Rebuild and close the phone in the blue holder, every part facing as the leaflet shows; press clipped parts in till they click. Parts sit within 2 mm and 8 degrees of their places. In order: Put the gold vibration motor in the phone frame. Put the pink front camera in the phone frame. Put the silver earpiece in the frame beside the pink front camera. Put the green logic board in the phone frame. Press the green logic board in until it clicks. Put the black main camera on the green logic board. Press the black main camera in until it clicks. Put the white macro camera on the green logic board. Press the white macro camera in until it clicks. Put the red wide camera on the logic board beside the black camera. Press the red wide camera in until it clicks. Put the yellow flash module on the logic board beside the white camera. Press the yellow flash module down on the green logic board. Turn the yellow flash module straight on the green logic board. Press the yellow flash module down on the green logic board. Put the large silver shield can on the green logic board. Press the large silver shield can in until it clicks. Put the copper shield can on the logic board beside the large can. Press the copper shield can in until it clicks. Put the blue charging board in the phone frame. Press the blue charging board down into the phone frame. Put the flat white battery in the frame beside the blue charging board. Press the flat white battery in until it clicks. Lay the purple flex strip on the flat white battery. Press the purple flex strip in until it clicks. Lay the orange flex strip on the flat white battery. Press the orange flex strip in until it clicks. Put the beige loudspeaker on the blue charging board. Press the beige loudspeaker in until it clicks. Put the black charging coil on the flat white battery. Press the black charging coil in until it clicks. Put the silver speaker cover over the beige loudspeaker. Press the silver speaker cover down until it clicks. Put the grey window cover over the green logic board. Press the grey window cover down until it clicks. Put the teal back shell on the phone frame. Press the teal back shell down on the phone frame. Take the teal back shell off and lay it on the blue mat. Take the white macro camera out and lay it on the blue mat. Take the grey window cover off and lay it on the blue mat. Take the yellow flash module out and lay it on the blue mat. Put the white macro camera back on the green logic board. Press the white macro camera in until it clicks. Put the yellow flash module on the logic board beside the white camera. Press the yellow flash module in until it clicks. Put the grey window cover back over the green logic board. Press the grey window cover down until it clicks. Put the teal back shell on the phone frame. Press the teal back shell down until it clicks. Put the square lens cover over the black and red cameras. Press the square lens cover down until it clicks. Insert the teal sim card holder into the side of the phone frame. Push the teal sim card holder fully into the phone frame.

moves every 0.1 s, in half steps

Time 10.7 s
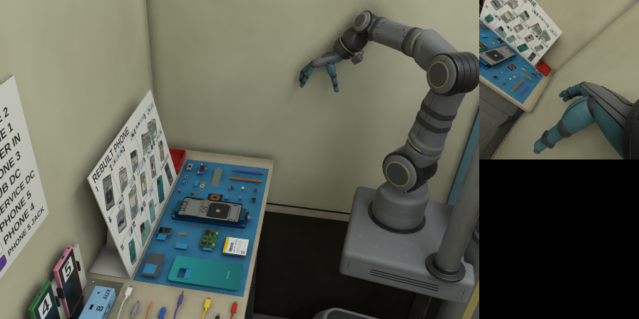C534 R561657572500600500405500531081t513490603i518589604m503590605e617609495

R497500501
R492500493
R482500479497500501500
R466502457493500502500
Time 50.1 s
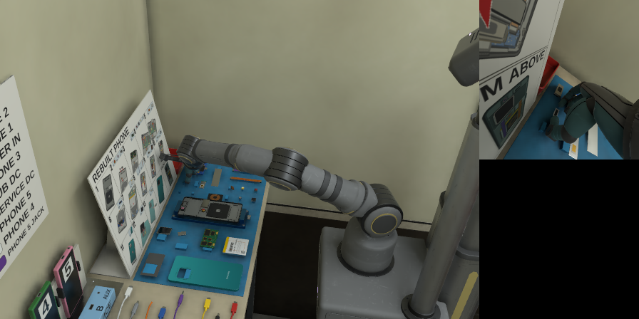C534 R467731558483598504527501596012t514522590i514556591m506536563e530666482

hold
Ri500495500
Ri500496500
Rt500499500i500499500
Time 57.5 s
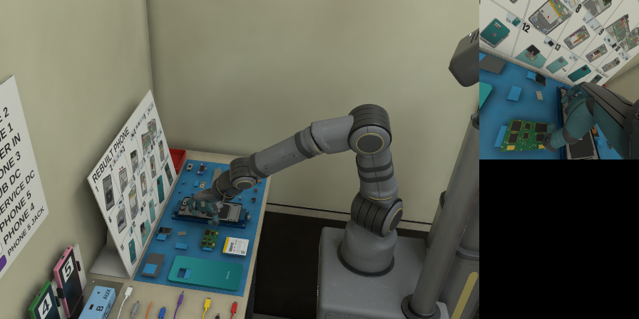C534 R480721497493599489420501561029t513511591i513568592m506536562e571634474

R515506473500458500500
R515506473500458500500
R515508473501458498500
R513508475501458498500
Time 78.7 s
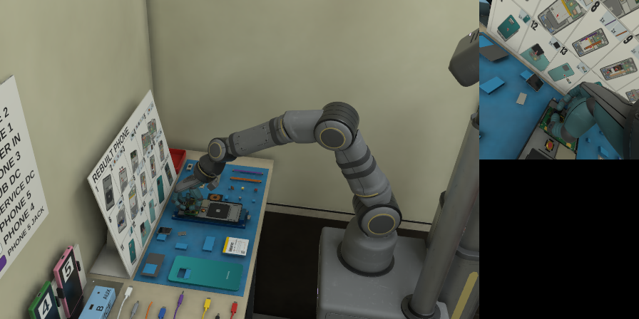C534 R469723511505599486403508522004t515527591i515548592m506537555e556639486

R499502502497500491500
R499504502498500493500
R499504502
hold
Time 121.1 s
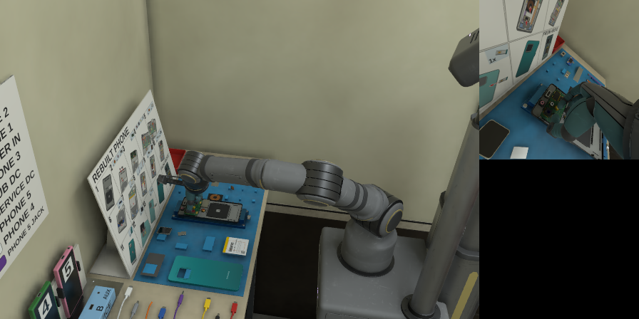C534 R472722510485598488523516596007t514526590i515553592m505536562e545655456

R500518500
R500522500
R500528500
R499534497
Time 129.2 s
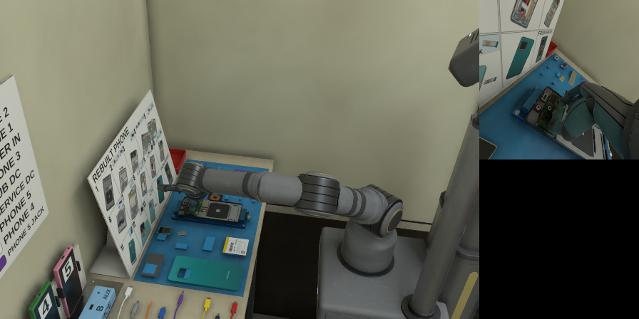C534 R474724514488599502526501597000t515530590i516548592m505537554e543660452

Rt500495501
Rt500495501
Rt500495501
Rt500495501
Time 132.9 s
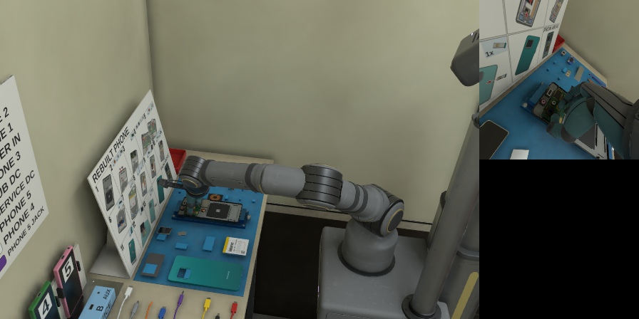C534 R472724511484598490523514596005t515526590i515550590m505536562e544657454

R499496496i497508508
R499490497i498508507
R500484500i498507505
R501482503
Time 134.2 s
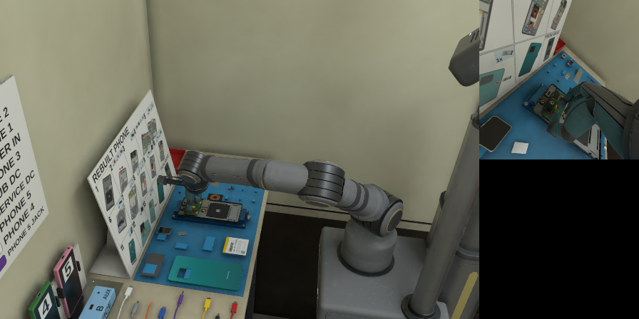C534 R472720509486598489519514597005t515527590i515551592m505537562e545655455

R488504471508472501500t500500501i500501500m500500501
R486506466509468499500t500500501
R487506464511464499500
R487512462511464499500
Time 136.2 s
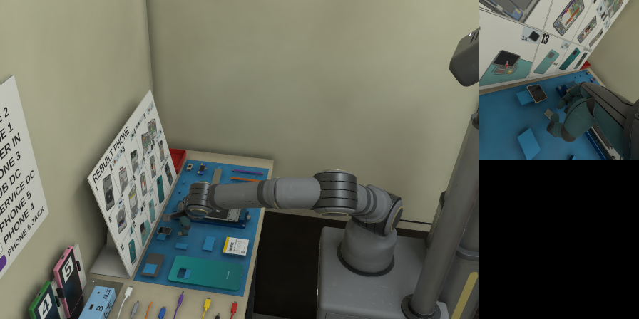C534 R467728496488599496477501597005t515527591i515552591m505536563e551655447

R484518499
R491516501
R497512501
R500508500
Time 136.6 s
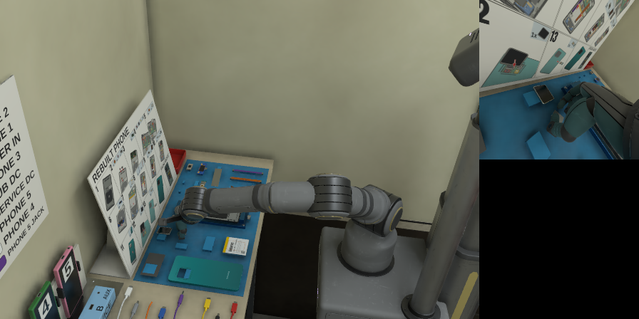C534 R465730495488599496477501597005t515527591i515552591m505536563e549658447

hold
R501502503
Rt500503499i500498500
Rt500501499i500499500m500500499
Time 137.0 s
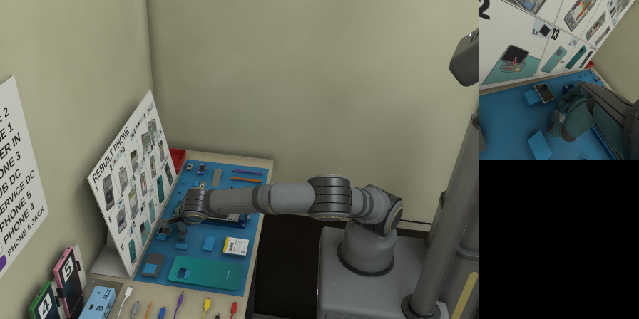C534 R465731495488599496477501597005t515527591i515552591m505536563e548658447

Rt500504498i500497499m500500498
Rt499503500i500497500m500500499
Rt500501500i500498500
Rt500502499i500497499m500500498
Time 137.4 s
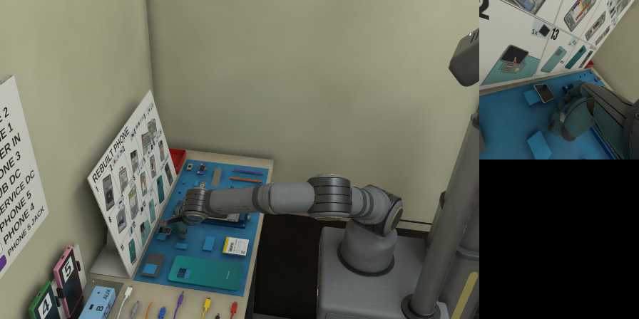C534 R465731495488599496477501597002t515529590i515550592m505536561e549658447

Rm500500497
R500498500t500504498i501496498
R499490502m500500497
R501476504501496498500
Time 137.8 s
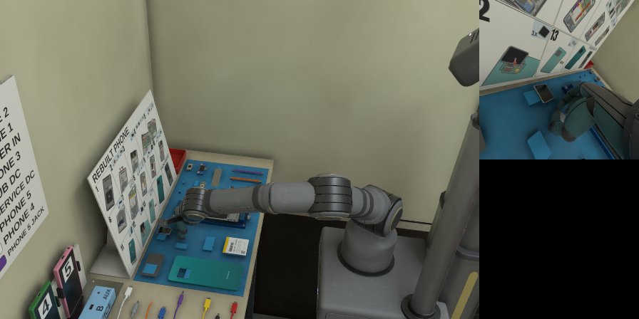C534 R465730495488599496477501597002t515529590i515550592m505536558e549658447

R501462511501488498500m500500497
R505456518500476500500
R506458527498466499500
R506466532500460500500m500501498
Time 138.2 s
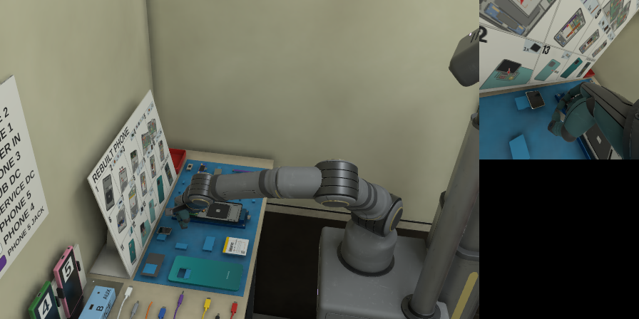C534 R466723498490599494463501593002t515529590i515550592m505536556e552652451

R506472533500456500500
R506480533500456500500
R507486536498456499500
R507490536498456499500
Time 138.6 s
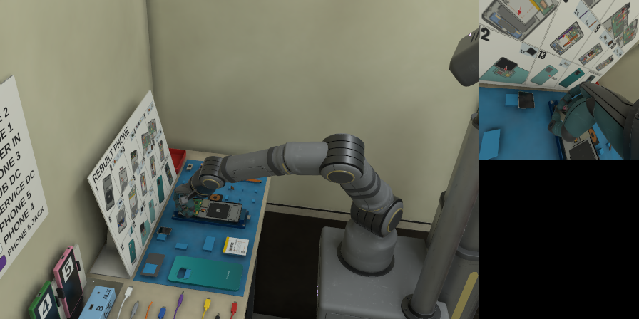C534 R467720504492599492439502579003t514529590i515550592m505537554e556643461

R507492536498454499500
R508494534499454502500
R508496534499456502500
R506498533499456502500
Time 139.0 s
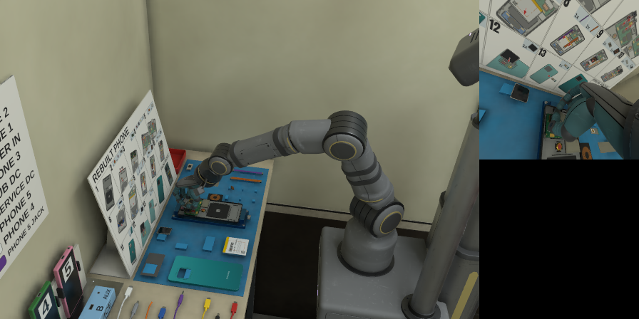C534 R468719510494599490419501559003t514529590i515550592m505537554e559638475

R506500533498456499500
R506502533500454500500
R506504533500456500500
R506508532499460502500
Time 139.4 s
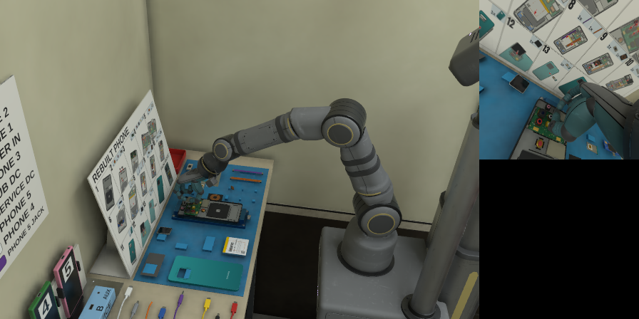C534 R469719516497599489406501535003t514529590i515550592m505537554e560637486

R506512527497464501500
R504514520499474502500
R503514511500484500500
R500510506500492500500
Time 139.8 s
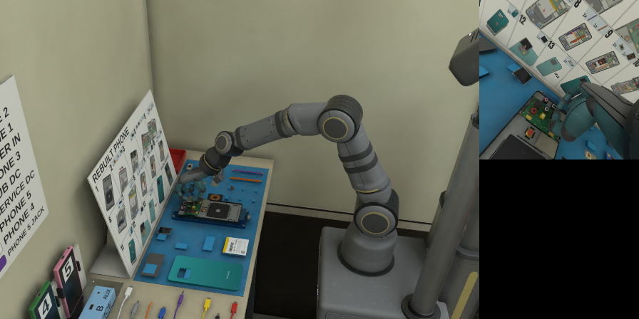C534 R470722519498599488402501521003t514529590i515550592m505537554e559638493

R501508504
R501504503500498500500
R500502500500498500500
R500500500
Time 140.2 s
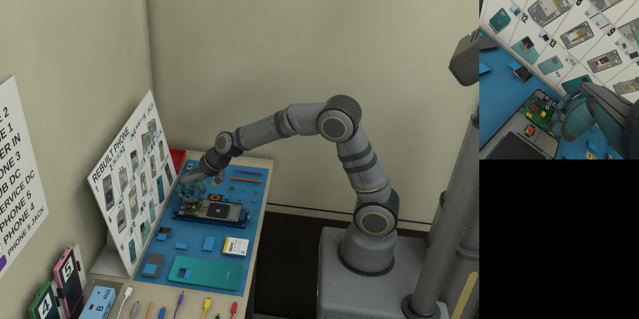C534 R470723519499599488402501519003t514529590i515550592m505537554e559638494

Rt501504498
hold
hold
hold
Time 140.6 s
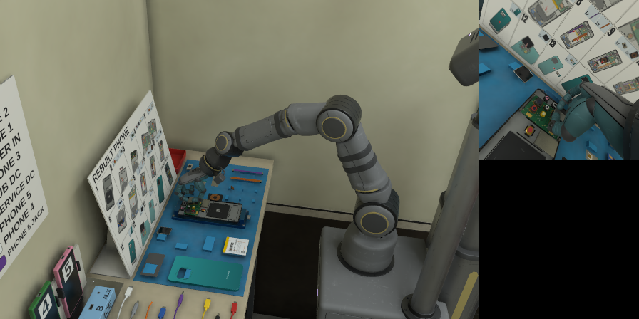C534 R470723519499599488402501519003t515529590i515550592m505537554e559638494

R500504500
R503506499500502500500
R503508499
R502506501
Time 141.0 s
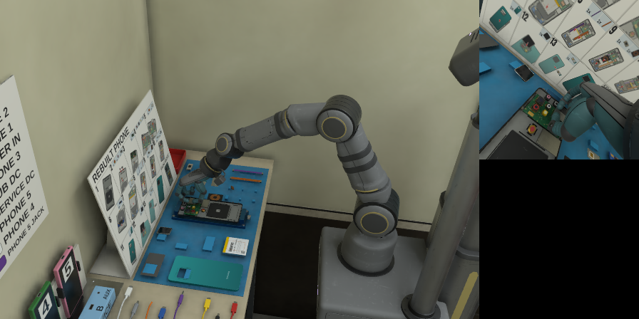C534 R471724519498599488402501520003t515529590i515550591m505537554e559638494

hold
hold
hold
Rt501503499i500497499
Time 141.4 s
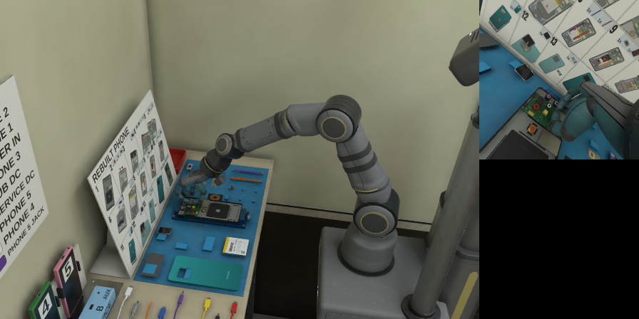C534 R471724519498599488402501520003t515529590i515550591m505537554e559638494

Rt500501500i500499500
Rt500499500i500501500
Rt500498500i500502500
Rt500497500i500503500
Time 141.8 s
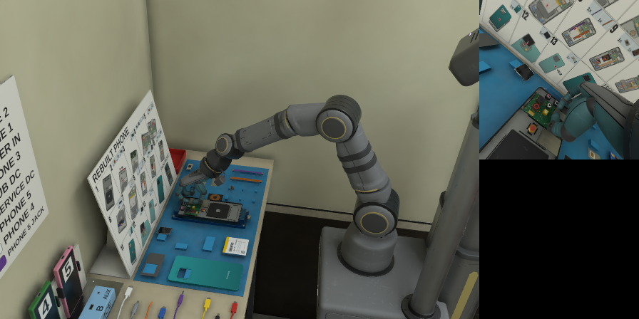C534 R471724519499599488402501520004t515527590i515551591m505537554e559638494

hold
Ri500502500
hold
Ri500502500
R498496499
R500492500t499500500i499501500m500499508
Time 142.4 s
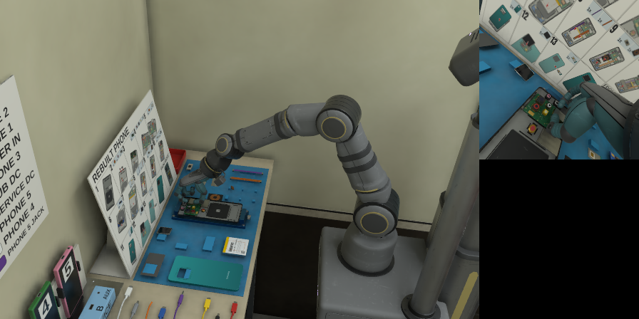C534 R471724519499599488402501520008t515526590i515554591m505537554e559638494

R504484501499500496500i499499500m500500506
R508480502497500491500m500500505
R513482504497498484500m500500503
R517488506495498482500m500500502
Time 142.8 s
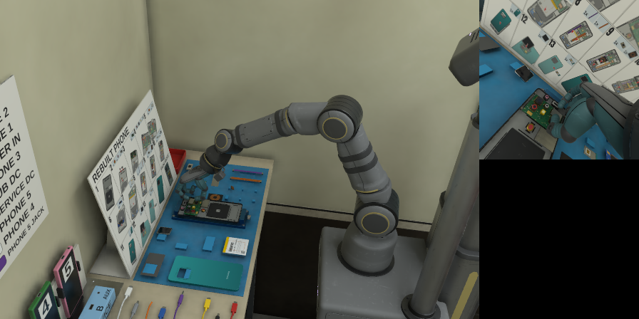C534 R472721519502599487402504520007t514526590i515553591m505537560e559638493

R517494506497498482500
R511498504498498487500
hold
R501500503
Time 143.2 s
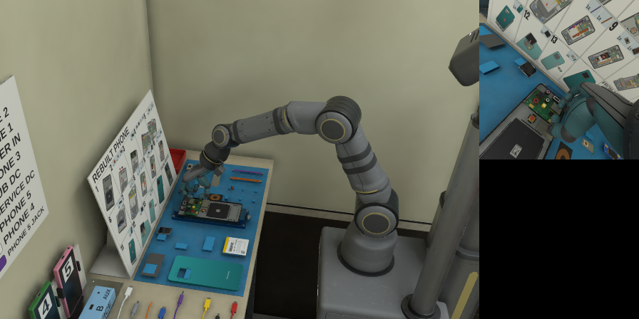C534 R475720520512598485403515518007t514526590i515553591m505537562e558638492

hold
hold
hold
R500506500498498499500
R502512501498496499500
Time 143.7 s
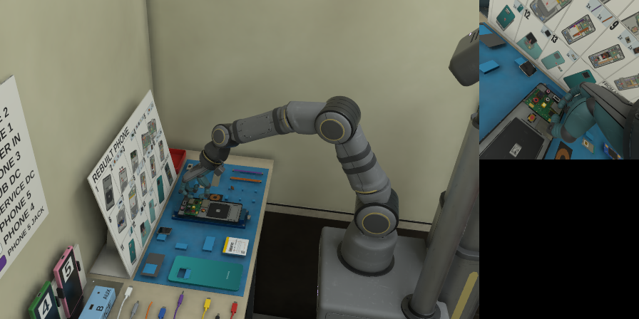C534 R475721520512598485403515517007t514526590i515553591m505537562e558639493

R502516501
R500514500
R500510500
R499506502
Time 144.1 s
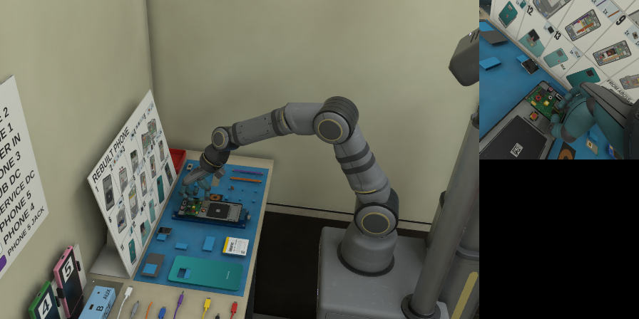C534 R475723520513598485402515516007t514526590i515553591m505537562e557639493

R499504502500492500500
R499504502501486498500i500500501
R501512503501486498500
R502518501
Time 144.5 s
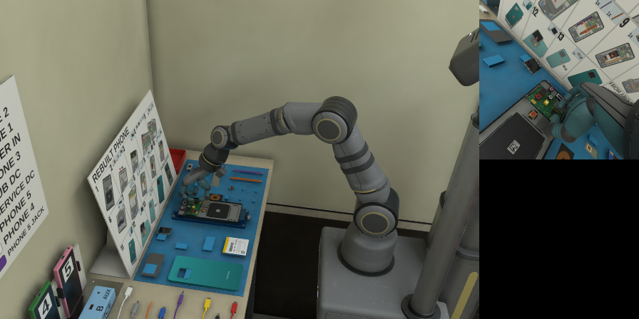C534 R475723520514598486402515510006t514526590i515552590m505537562e557640494

R504526501
R504530499i499502503
R506530500
hold
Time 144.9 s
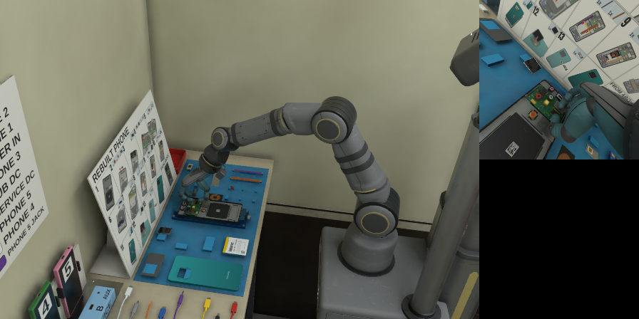C534 R474724520512598486401513509006t514526590i516550588m505537562e556640495

Ri498504506
R508524501
R506514500i498505507
R506504500
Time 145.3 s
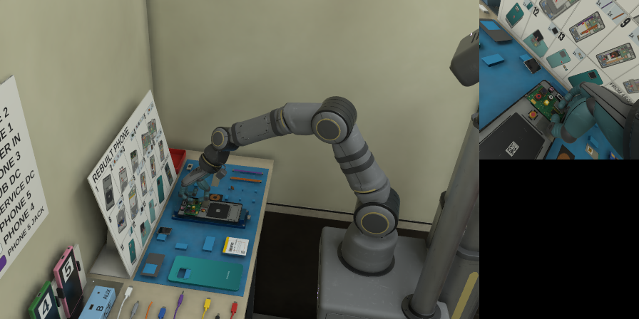C534 R474724520512598486401514509006t514526590i515551589m505537562e556640495

R506494500i498506507
R504488501
R502482501
R499480502i499504502
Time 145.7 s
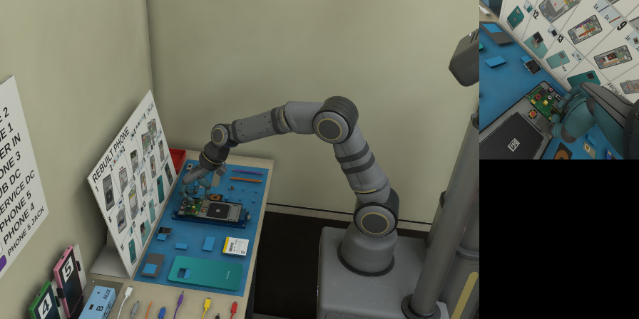C534 R475722520514598486402515509008t514526590i514555595m505537562e557639494

R499482502i500501500
Ri501497497
R500498500
Ri501497497
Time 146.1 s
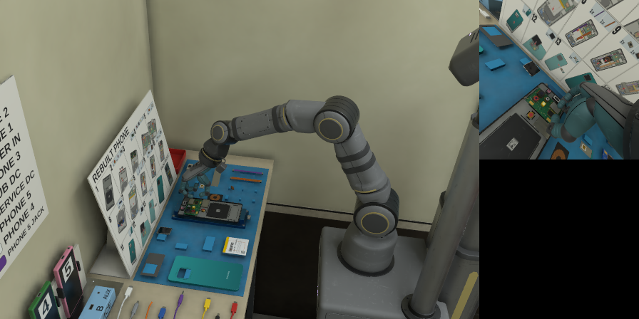C534 R475720520514598486402516509008t514526590i515554593m505537562e558639494

hold
hold
R504500506497506501500
R509500511495514503500
R515500518491524503500
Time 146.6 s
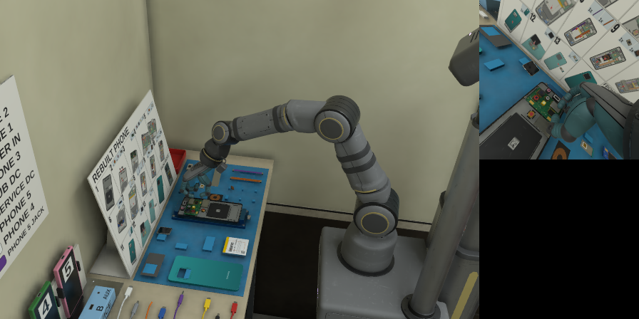C534 R476720521513598484402515512007t514526590i515553592m505537562e558639494

R520500523487532506500
R525500527485538508500
R529502528485542508500
R529502528485542508500
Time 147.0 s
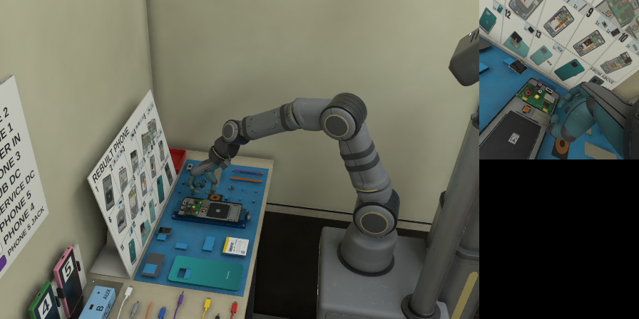C534 R479720525505596474406513532007t514526590i515553592m505537562e562637494

R529502528487542508500
R527502526486540510500
R527502526488540511500
R529504526487540513500
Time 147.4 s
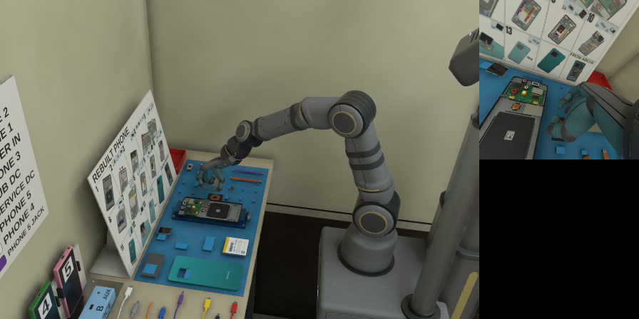C534 R483720529493594467415512551007t514526590i515553592m505537562e566635494

R529504526489540513500
R529504526489540513500
R527504526491542514500
R527504526491542514500
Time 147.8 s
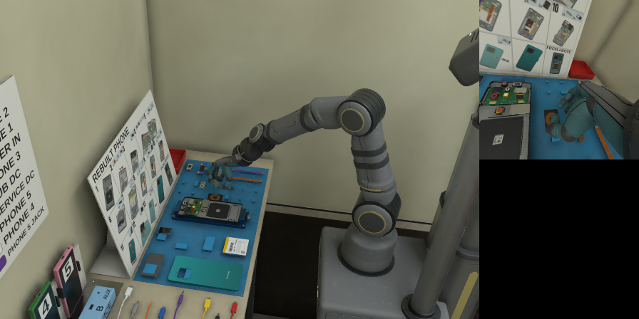C534 R489721534474590464432509573007t514526590i515553592m505537562e571633493

R526506523493542515500
R528506524493540515500
R526506523494540517500
R526508523495538515500
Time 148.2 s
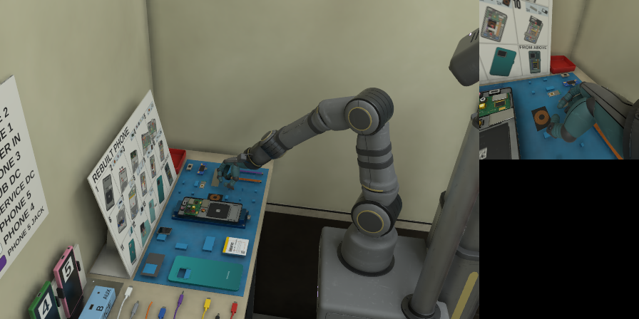C534 R493722538457585469452507587007t514526590i515553592m505537562e575632492

R527508521495538515500
R525510521498538514500
R525512521499538516500e492500480
R523514520500534513500e480502477
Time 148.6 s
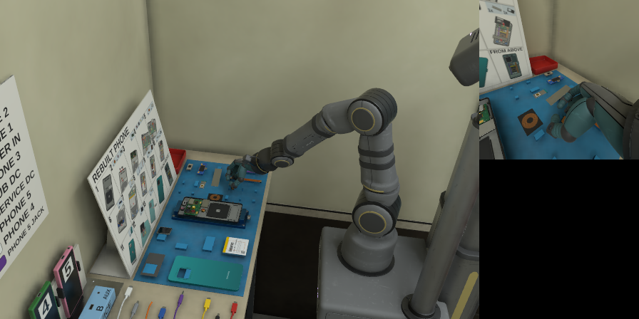C534 R497723542443579479473506596007t514526590i515553592m505537562e576632491

R521512519501530511500e471504467
R515510518501524509500e461508460
R511508512501518509500e461510460
R506508508502514507500
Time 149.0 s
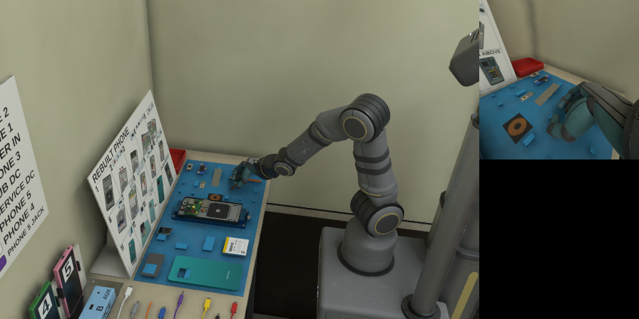C534 R500725545436576487487505599007t514526590i515553592m505537562e570633484

R504508506
R501508504
R501506504500502500500
R499502502500502500500e489504490
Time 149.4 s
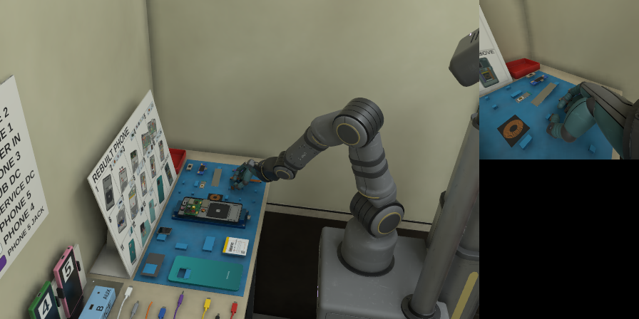C534 R501727546434575491491504600007t514526590i515553592m505537562e567634482

Re489504488
R500500500
hold
Re492504491
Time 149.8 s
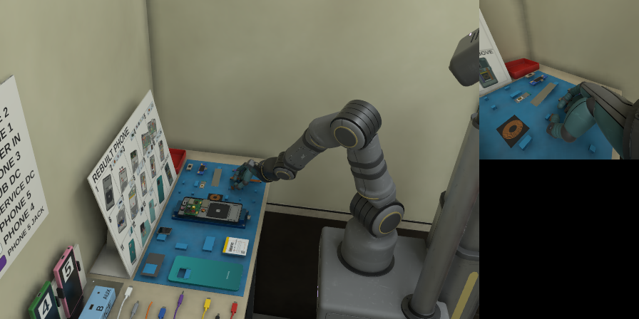C534 R501727546434575492492504600007t514526590i515553592m505537562e565635481

hold
hold
hold
R494508500498500499500
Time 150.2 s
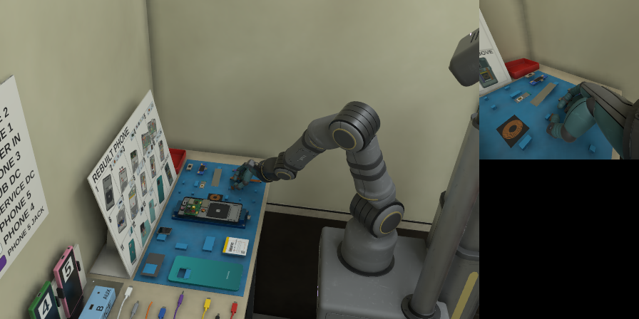C534 R501727546434575492492504600007t514526590i515553592m505537562e564635480

R489514496497500497500
R489518496e473512491
R494518498e474514489
R497514501e477512488
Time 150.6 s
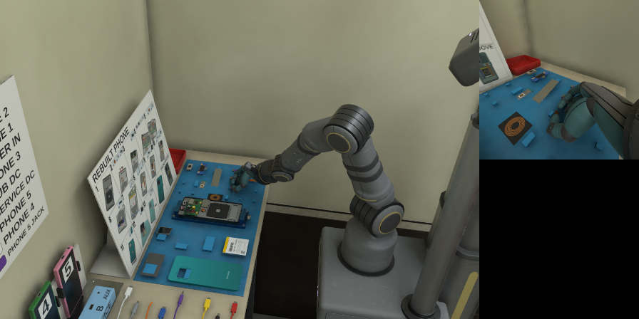C534 R500730545435575491492506600007t514526590i515553592m505537562e560637479

R499508502e484510491
Re489506490
R500502500m500500501
hold
